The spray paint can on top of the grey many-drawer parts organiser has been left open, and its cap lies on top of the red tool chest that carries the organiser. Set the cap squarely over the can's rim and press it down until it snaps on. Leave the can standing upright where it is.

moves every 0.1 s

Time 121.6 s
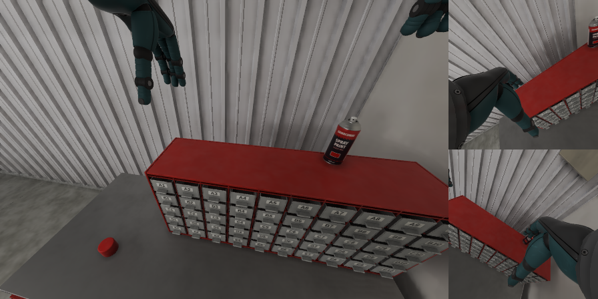C535 R549496286500600501518499598096t515488623i521606624m504606625r487607622e588509211 L473516318500600501482501402096t515512623i521394624m504394625r487393622e403519256

hold
L495505499
L487513496500499500500
L478521494500498500500
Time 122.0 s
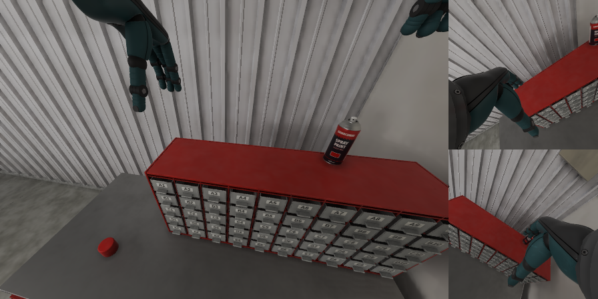C535 R549496286500600501518499598096t515488623i521606624m504606625r487607622e588509211 L469520317500600501483501401096t515512623i521394624m504394625r487393622e400521255

L472527493500498500500
L467533492500497500500
L464537492500497500500
L462540492499497500500
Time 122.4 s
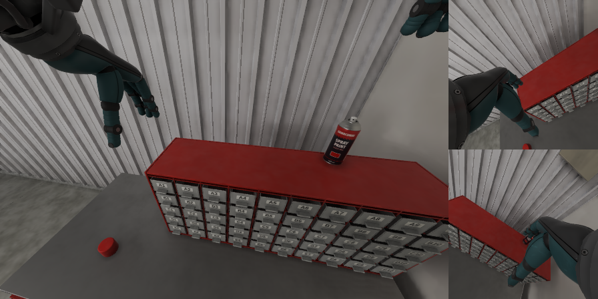C535 R549496286500600500518499598096t515488623i521606624m504606625r487607622e588509211 L455534314500600501487501401096t515512623i521394624m504394625r487393622e384530252

L462541494499497500500e463530485
L463542495499497500500
L464541496500497500500
L464543497500497500500
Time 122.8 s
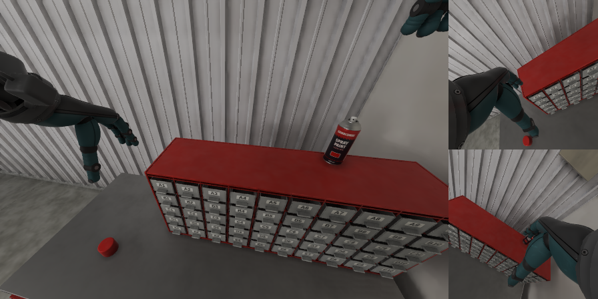C535 R549496286500600501518499598096t515488623i521606624m504606625r487607622e588509211 L440552312501600501491501400096t515512623i521394624m504394625r487393622e369544246

L465544498500497501500
L466544500499497501500
L467544501499497500500
L467545503500497500500
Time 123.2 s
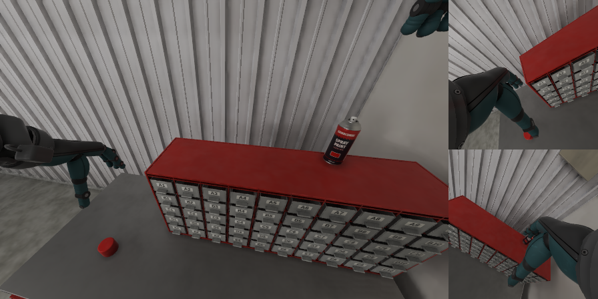C535 R549496286500600500518499598096t515488623i521606624m504606625r487607622e588509211 L426570312500600500496500400096t515512623i521394624m504394625r487393622e359561239

L468546504500497500500
L469546505500497500500
L470546506500497500500
L471547508500497500500
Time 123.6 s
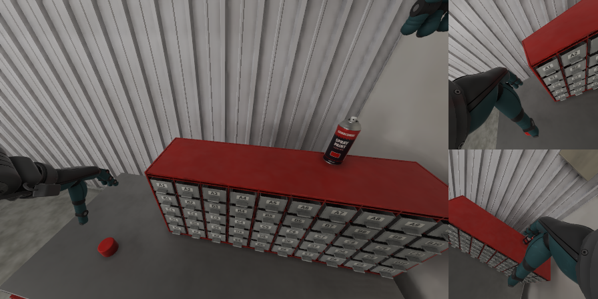C535 R549496286500600500518499598096t515488623i521606624m504606625r487607622e588509211 L413590314500600500500500400096t515512623i521394624m504394625r487393622e354576230

L472547509500497500500
L473547510500497500500e497523481
L474548511500496500500e498520483
L474547512500496500500e499517486
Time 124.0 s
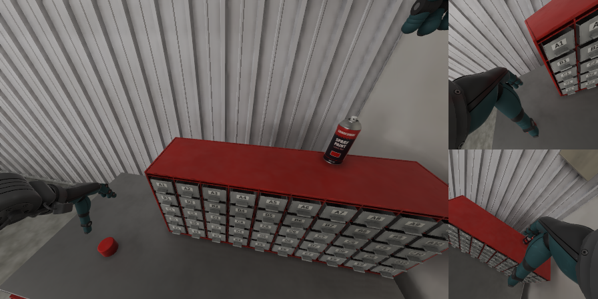C535 R549495286501600500518499598096t515488623i521606624m504606625r487607622e588509211 L401610318500600500505500400096t515512623i521394624m504394625r487393622e353585222

L474547512500497500500e500513488
L474549512500497500500e500509490
L474548512501497500500e499502490
L474548512501497500500e499498494
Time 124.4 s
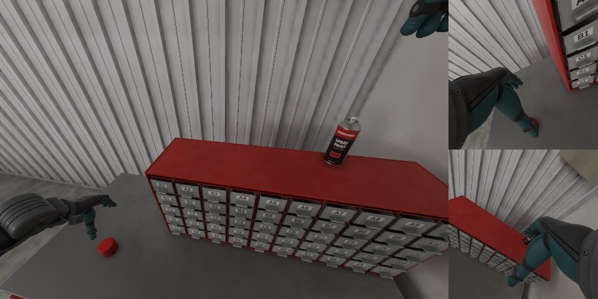C535 R549496286500600501518499598096t515488623i521606624m504606625r487607622e588509211 L390631323500600500509500400096t515512623i521394624m504394625r487393622e352589217

L474548512500497500500e499493500
L474548512500496500500e500492506
L474548511501496500500e500490509
L476549510501497500500e501490513
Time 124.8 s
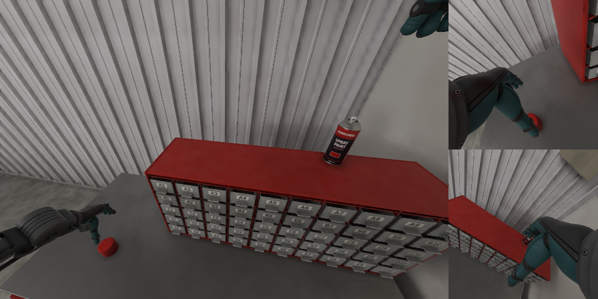C535 R549496286501600500518499598096t515488623i521606624m504606625r487607622e588509211 L379651328500600500514500401096t515512623i521394624m504394625r487393622e352585219

L477550509500497500500e502492517
L480546506500497500500e502495518
L485540504501497500500e503497516
L489531502
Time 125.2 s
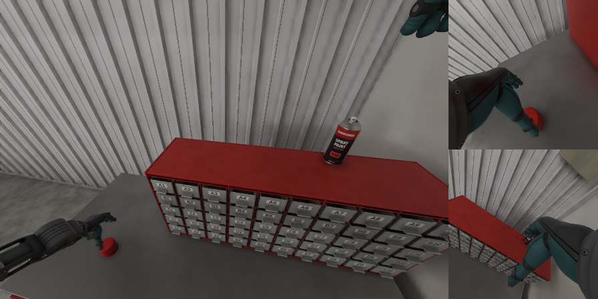C535 R549496286501600500518499598096t515488623i521606624m504606625r487607622e588509211 L372670330500600500517500402096t515512623i521394624m504394625r487393622e353583226

L492523501500499500500
L494514500
hold
L500501500
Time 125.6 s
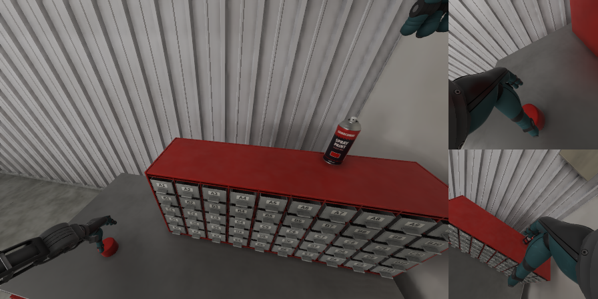C535 R549496286501600500518499598096t515488623i521606624m504606625r487607622e588509211 L370675330500600500518500402096t515512623i521394624m504394625r487393622e354583229

hold
Lt500499500i500501500m500501500r500501500
L496503497t500496501i500505501m500505500r500505500
L491509493t500495501i500506501m500506500r500506500
L488520491t500492501i500507501m500505500r500505500
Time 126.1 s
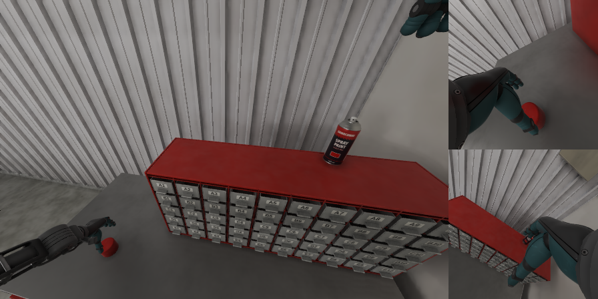C535 R549496286500600500518499598096t515488623i521606624m504606625r487607622e588509211 L368676329500600500518500402095t515509624i521399625m504398625r488398622e354583228

L491529493i500506500m500505500r500505500
L495533496500499500500t500494500i500505500m500505500r500505500
L498531498t500495500i500504500m500505500r500505500
L500523499t500495500i500504500m500505500r500505500
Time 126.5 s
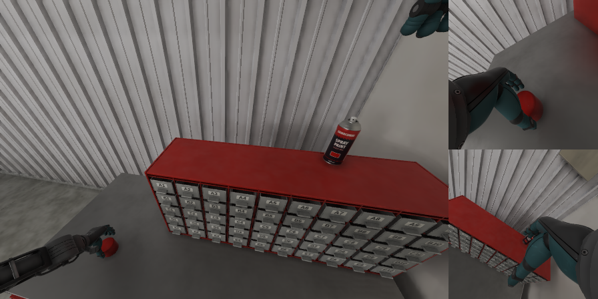C535 R549496286501600500518499598096t515488623i521606624m504606625r487607622e588509211 L365689327500600500519500402081t515500624i521406625m504404625r488404622e356584234

L500515500t500499500i500501500m500501500r500505500e504505508
L500508501t500494500i500504500m500502500r500503500e502504503
Lt500499500i500501500
L500500500t500494500i500503500m500502500
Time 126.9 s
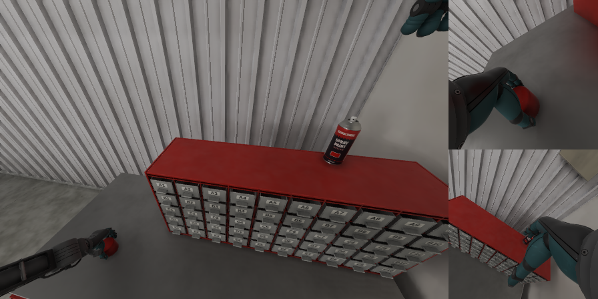C535 R549496286501600500518499598096t515488623i521606624m504606625r487607622e588509211 L366693327500600500519500402073t515496624i521410625m504407625r488408622e356585236

Lt500499500i500501500r500501500
Lt500496500i500505500m500505500r500505500
Lt500496500m500505500
Li500505500m500505500r500505500
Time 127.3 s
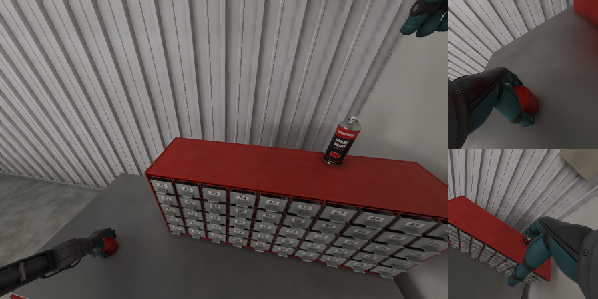C535 R549496286500600500518499598096t515488623i521606624m504606625r487607622e588509211 L365693327500600500519500402064t515492624i521414625m504412625r488412622e356585236

Lt500496500i500505500m500505500r500505500
Lt500501500i501500500m500505500r500505500
Li500499500m500505500r500505500
Lt500496500i500502500m499500500r500504500
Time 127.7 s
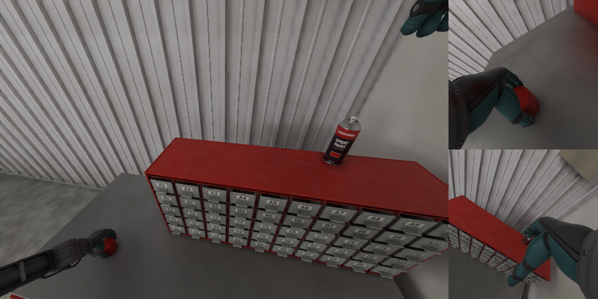C535 R549496286500600500518499598096t515488623i521606624m504606625r487607622e588509211 L365693327500600500519500402063t515493624i521415625m504416625r488418622e356585236

Lt500487500i499506500m500501500
Lt501481498i500510499m500502499
Lt501482498i500510499m501505499
Lt501483498i500511499m500507499r500502500
Li499512499m500508499
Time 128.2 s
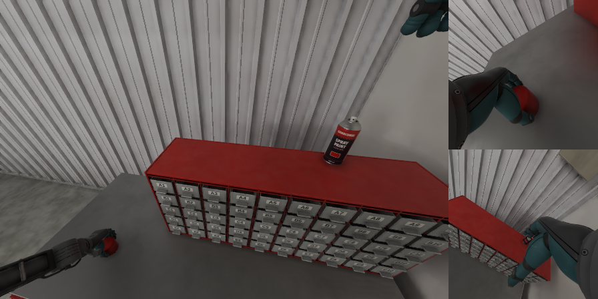C535 R549496286500600500518499598096t515488623i521606624m504606625r487607622e588509211 L365693327500600500519500402059t515489624i521416625m504414625r488420622e356585236

hold
Lt500483498r500502500
hold
L501496501
L503489502
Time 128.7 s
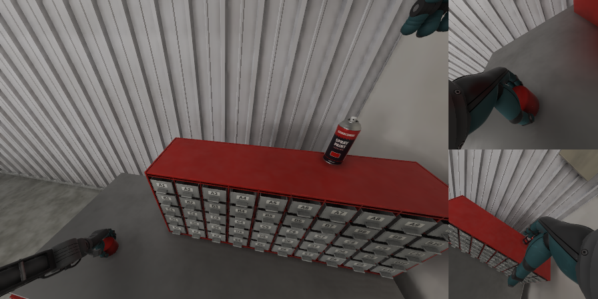C535 R549496286501600500518499598096t515488623i521606624m504606625r487607622e588509211 L366693327500600500519500402059t515489624i521417625m504415625r488421622e356585236

L505479503500501500500
L508471503
L510462504500501500500
L513455506500502500500
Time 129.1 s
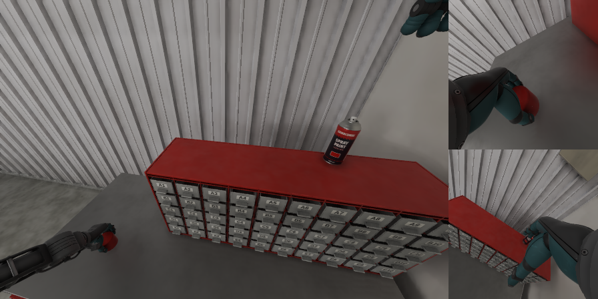C535 R549496286500600501518499598096t515488623i521606624m504606625r487607622e588509211 L369681328500600500518500402059t515489624i521417625m504415625r488421622e354583231

L515450507500502500500
L517449507500502500500
L518450507500502500500
L518450508
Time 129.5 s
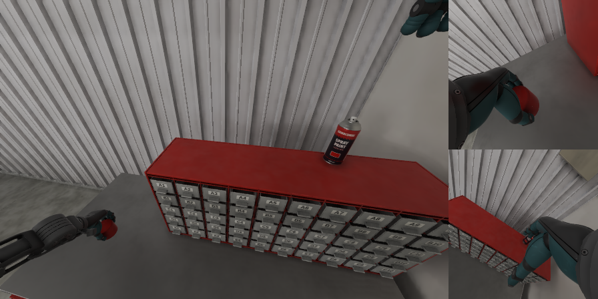C535 R549496286500600500518499598096t515488623i521606624m504606625r487607622e588509211 L375660331500600500515500401059t515489624i521417625m504415625r488421622e353581225

L518450508500502500500
L518449508
L518450508499502500500
L518450508
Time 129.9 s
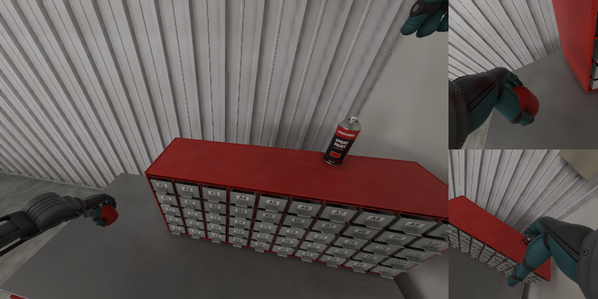C535 R549496286500600500518499598096t515488623i521606624m504606625r487607622e588509211 L383639335500600500513500401059t515489624i521417625m504415625r488421622e353580226

L518450508500502500500
L518450508
L518450508500502500500
L518450508
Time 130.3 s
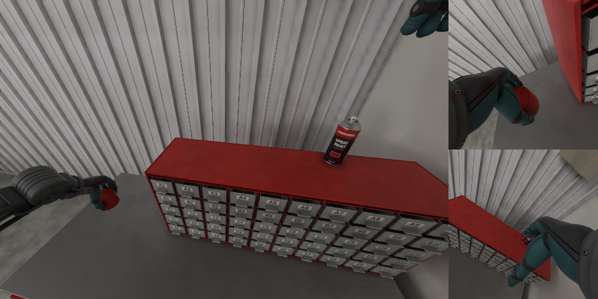C535 R549496286501600500518499598096t515488623i521606624m504606625r487607622e588509211 L391618338500600500511500401059t515489624i521417625m504415625r488421622e354578231

L519450508500501500500
L519450509500501500500e509486522
L520450509500502500500e511484524
L520451510500502501500e512482524
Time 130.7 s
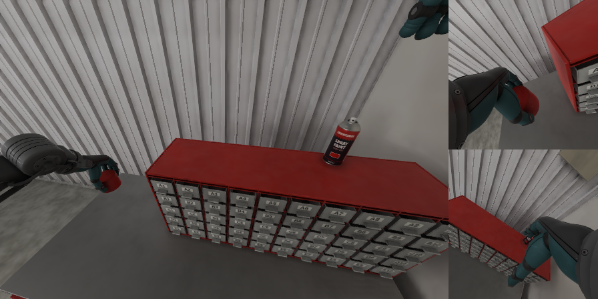C534 R552494290501600501518499598096t515488623i521606624m504606625r487607622e592506215 L402594345500600500509500400059t515489624i521417625m504415625r488421622e361571243

L522453509
L523452510500501500500t499482498m501506499r500502500
L524453511500502500500
L525454511500502500500
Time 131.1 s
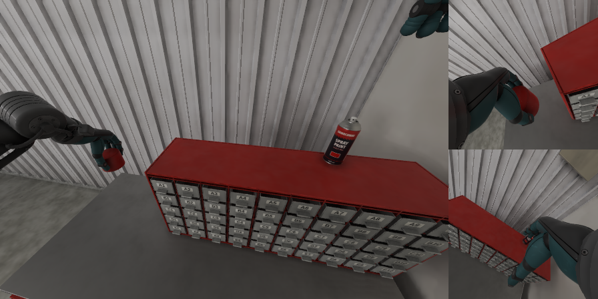C535 R549496286501600500518499598096t515488623i521606624m504606625r487607622e588509211 L408577346500600500507500400059t515489624i521417625m504415625r487421622e365565251

L527455512500502500500
L528456512
L530456513500501500500e530472523
L531457513500502500500e533470521
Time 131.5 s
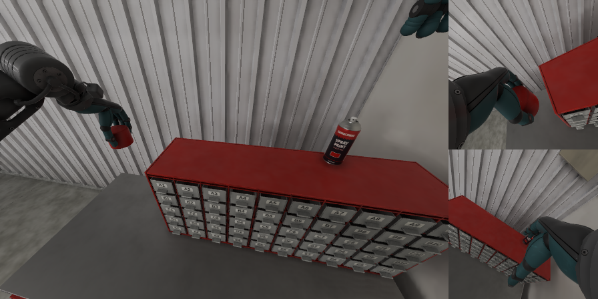C535 R549496286501600500518499598096t515488623i521606624m504606625r487607622e588509211 L420558351500600500505500400059t514489624i521417625m504415625r487421622e376555262

L532458514
L533461515
L532464514501501500500
L529469513501502500500
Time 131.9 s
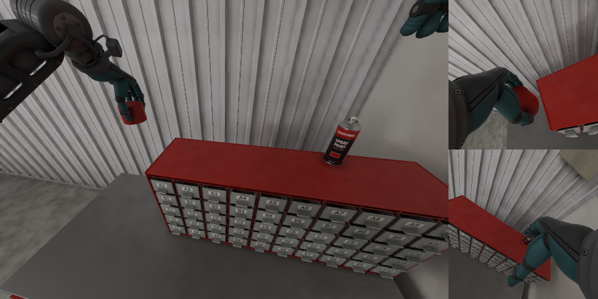C535 R549496286501600501518499598096t515488623i521606624m504606625r487607622e588509211 L433541357500600500503500400059t514489624i521417625m504415625r487421622e392543270

L525476511
L520481509
L512489505
L505495502
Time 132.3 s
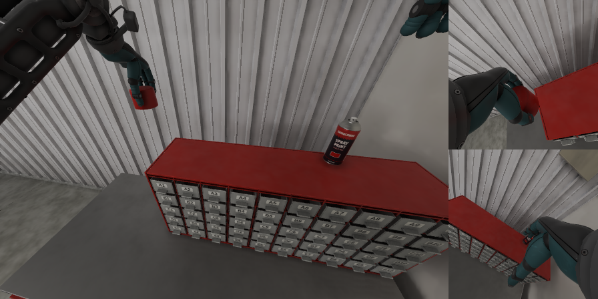C535 R549496286501600501518499598096t515488623i521606624m504606625r487607622e588509211 L442533361500600500501500400059t514489624i521417625m504415625r487421622e404537273

Lt501482498
hold
hold
B501500497
